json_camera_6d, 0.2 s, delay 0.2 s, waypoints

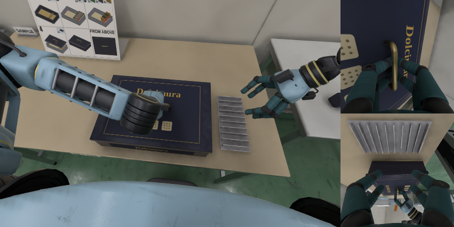R 249 -33 440, -54 37 75, -9 86 -49, 60, tips 18 -38 131, 19 38 131, -19 38 131, -19 -38 131. L -49 -40 505, 4 -18 98, 8 -98 -18, 0, tips 19 0 127, 19 -9 131, -19 -9 130, -19 0 127. Base. Head 6 60. Camera 536, 0 -50 -87
{"right": {"position": [0.249, -0.033, 0.440], "rotation": [0.837, 0.337, 0.431, -0.093, 0.864, -0.495], "gripper": 0.060, "thumb": [0.018, -0.038, 0.131], "index": [0.019, 0.038, 0.131], "middle": [-0.019, 0.038, 0.131], "ring": [-0.019, -0.038, 0.131]}, "left": {"position": [-0.049, -0.040, 0.505], "rotation": [-0.996, -0.090, 0.028, 0.084, -0.980, -0.182], "gripper": 0.000, "thumb": [0.019, 0.000, 0.127], "index": [0.019, -0.009, 0.131], "middle": [-0.019, -0.009, 0.130], "ring": [-0.019, 0.000, 0.127]}, "base": [0.000, 0.000, 0.000], "head": [0.099, 1.049]}

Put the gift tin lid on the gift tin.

{"right": {"position": [0.249, -0.033, 0.440], "rotation": [0.837, 0.337, 0.431, -0.093, 0.864, -0.495], "gripper": 0.059, "thumb": [0.018, -0.038, 0.131], "index": [0.019, 0.038, 0.131], "middle": [-0.019, 0.038, 0.131], "ring": [-0.019, -0.038, 0.131]}, "left": {"position": [-0.049, -0.038, 0.512], "rotation": [-0.995, -0.090, 0.030, 0.084, -0.984, -0.156], "gripper": 0.000, "thumb": [0.019, -0.020, 0.113], "index": [0.019, 0.028, 0.103], "middle": [-0.019, 0.028, 0.102], "ring": [-0.019, -0.029, 0.103]}, "base": [0.000, 0.000, 0.000], "head": [0.082, 1.038]}
